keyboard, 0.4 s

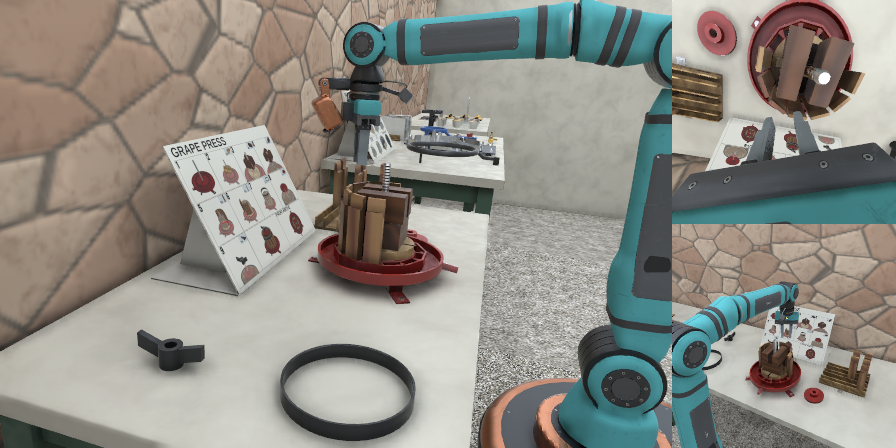R 61 182 1051, 0 100 -1, 15 -1 -99, 27. Base. Camera 418, 2 30 95, 100 -5 0

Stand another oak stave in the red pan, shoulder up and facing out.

> a6 f14 w109 q21
